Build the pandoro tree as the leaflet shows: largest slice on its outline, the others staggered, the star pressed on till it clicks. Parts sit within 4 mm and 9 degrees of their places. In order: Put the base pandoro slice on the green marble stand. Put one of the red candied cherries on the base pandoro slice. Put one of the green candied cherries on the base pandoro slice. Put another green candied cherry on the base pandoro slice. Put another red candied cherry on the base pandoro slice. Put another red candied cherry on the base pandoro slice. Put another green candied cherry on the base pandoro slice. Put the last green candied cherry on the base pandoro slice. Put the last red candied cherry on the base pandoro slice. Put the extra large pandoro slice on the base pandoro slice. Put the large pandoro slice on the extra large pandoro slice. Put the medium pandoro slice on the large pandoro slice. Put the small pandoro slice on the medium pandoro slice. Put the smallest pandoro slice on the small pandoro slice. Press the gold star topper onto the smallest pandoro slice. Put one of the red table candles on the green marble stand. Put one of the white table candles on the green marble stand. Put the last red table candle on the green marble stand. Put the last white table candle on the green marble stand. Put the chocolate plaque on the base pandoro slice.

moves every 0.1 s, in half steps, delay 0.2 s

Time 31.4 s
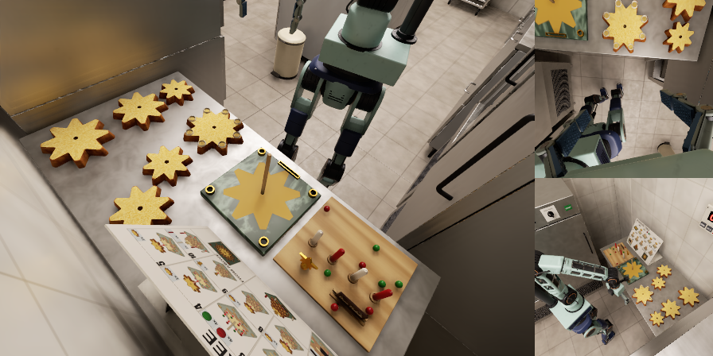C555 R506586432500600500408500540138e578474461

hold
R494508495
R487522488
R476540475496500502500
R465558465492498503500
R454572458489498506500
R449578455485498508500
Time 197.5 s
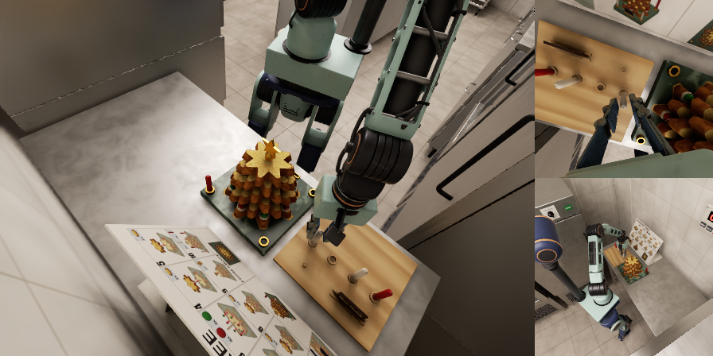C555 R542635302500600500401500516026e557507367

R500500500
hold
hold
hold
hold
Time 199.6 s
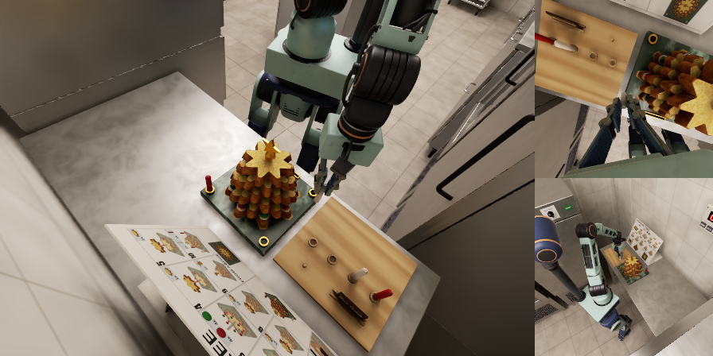C555 R542619330500600499401500516013e554485393

R444504593
R427504582
R419502573
R416504564
R420508557
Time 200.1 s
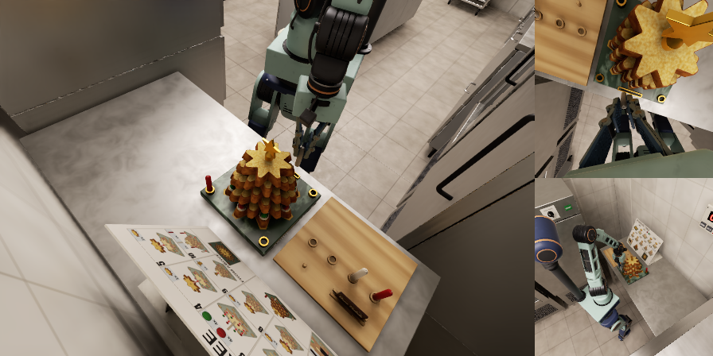C555 R527620355500600499401501516013e543478405

R431518548
R448526533
R468528520
R486524509
R494514503
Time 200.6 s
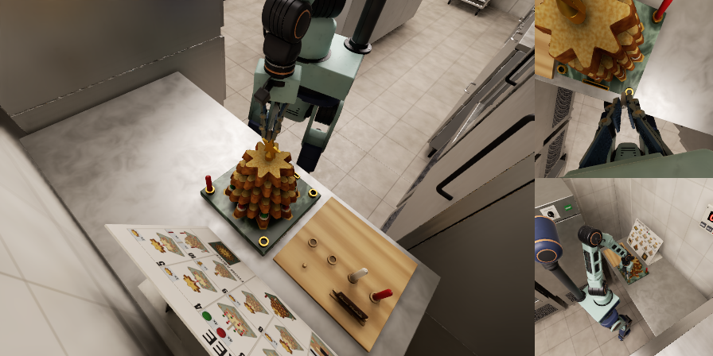C555 R510623367501600500401501516013e537478405

R500504500501500501500
hold
hold
hold
hold
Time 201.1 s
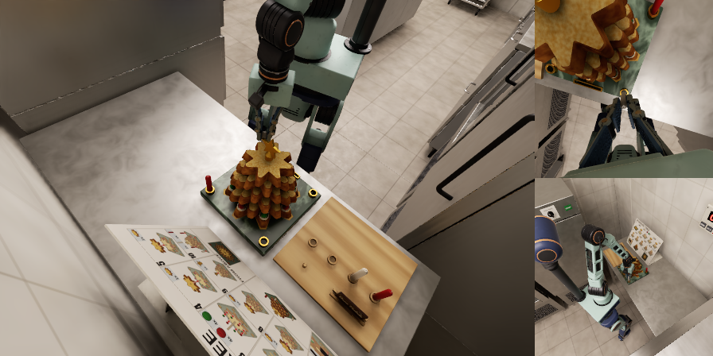C555 R508626368500600501401500516013e536480401

hold
R500502500
R497508500
R497510500499500499500
R499510499
R500508500
R500508500
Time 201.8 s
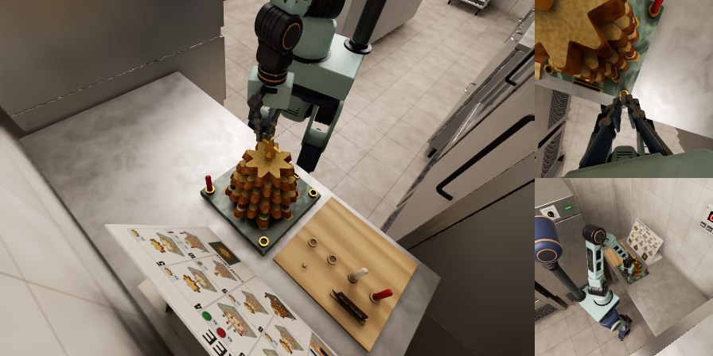C555 R508628368501600500401501516013e535480399

R500508500
R500508500
R500508500
R500508500
R500508500
